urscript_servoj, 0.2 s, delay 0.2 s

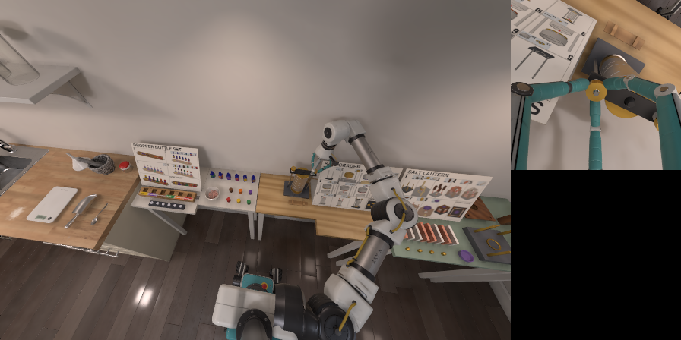R joints 105 38 -90 63 -85 101 118, 647 -233 1101, 0 0 -100, 3 100 0, 21, tips 0 -16 198, 14 9 199, -15 8 199. Torso joints 361. Base. Camera 77 3 1875, 56 9 -82, 16 -99 -1
servoj([1.8286, 0.6606, -1.5704, 1.1080, -1.4765, 1.7706, 2.0607])
rq_move(225)
set_thumb([0.000, -0.016, 0.198])
set_index([0.014, 0.009, 0.199])
set_middle([-0.015, 0.008, 0.199])
set_torso([0.361])
set_base([0.000, 0.000, 0.0000])

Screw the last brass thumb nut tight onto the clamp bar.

servoj([1.8515, 0.6604, -1.6075, 1.1079, -1.4510, 1.7567, 2.9098])
rq_move(221)
set_thumb([0.000, -0.017, 0.198])
set_index([0.015, 0.009, 0.199])
set_middle([-0.016, 0.008, 0.199])
set_torso([0.359])
set_base([0.000, 0.000, 0.0002])
